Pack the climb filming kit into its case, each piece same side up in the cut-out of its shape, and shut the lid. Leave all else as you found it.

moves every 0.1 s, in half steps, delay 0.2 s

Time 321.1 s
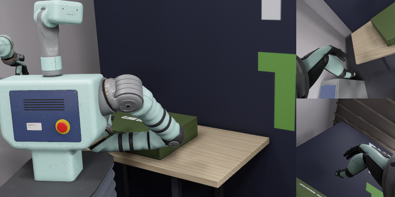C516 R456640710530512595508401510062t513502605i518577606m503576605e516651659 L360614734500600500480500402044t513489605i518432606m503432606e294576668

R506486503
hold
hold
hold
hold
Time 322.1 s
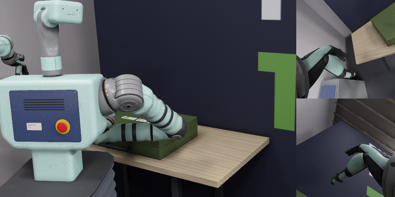C516 R458635712530512595507401510081t513490603i518587605m504589605e518649660 L360614733500600500480500402044t513489605i518432606m503432606e294576668

hold
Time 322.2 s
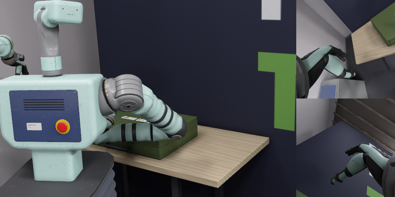C516 R458635712530512595507401510081t513490603i518587605m504589605e518649660 L360614733500600500480500402044t513489605i518432606m503432606e294576668

hold
hold
hold
hold
hold
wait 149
done
